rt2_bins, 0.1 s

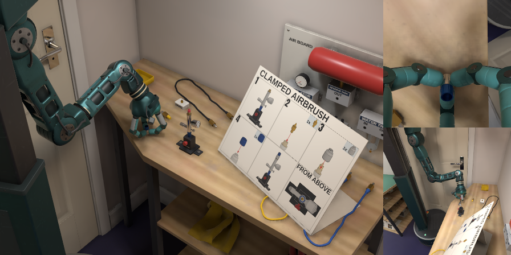R 389 -214 5, 0 0 -100, 0 100 0, 11, tips 0 -14 136, 12 7 136, -12 7 136. Camera -934 -701 1171, 75 19 -63, 24 -97 -1

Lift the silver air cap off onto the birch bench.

0 128 128 127 128 128 128 255 128 128 128 128 128 128 128 128 128
